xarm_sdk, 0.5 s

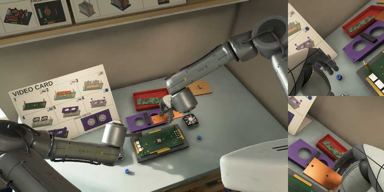R 618 -50 942, 0 0 -100, 100 -2 0, 39, tips 14 23 134, 26 78 135, 6 78 135, -12 47 60. L 601 178 890, 1 0 -100, -100 7 -1, 73, tips 11 -7 134, 26 -95 136, 7 -95 135, -11 -43 71. Base. Camera 33 223 1734, 67 -19 -72, -31 -95 -3
right.set_servo_cartesian([618.2, -50.3, 942.4, 180.0, 0.2, 89.1])
right.set_gripper_position(317)
right.move_thumb(14.1, 22.9, 133.7)
right.move_index(25.6, 77.7, 134.9)
right.move_middle(6.3, 77.9, 134.6)
right.move_ring(-11.5, 46.8, 60.3)
left.set_servo_cartesian([601.1, 178.4, 889.7, -179.2, 0.2, -94.0])
left.set_gripper_position(596)
left.move_thumb(11.4, -6.5, 133.6)
left.move_index(25.8, -95.4, 135.5)
left.move_middle(7.0, -95.4, 135.5)
left.move_ring(-10.7, -43.4, 71.1)
base.move(0.0, 0.0, 0.0)

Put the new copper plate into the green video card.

right.set_servo_cartesian([567.0, 8.1, 887.2, 180.2, 0.0, 90.6])
right.set_gripper_position(199)
right.move_thumb(14.1, 43.9, 128.7)
right.move_index(24.4, 68.4, 133.3)
right.move_middle(6.3, 68.9, 132.6)
right.move_ring(-11.6, 46.9, 60.4)
left.set_servo_cartesian([563.4, 216.0, 886.7, -180.0, 0.0, -92.5])
left.set_gripper_position(598)
left.move_thumb(11.8, -6.3, 133.7)
left.move_index(25.8, -95.6, 135.5)
left.move_middle(7.0, -95.6, 135.5)
left.move_ring(-10.8, -43.3, 71.1)
base.move(0.0, 0.1, 0.0)
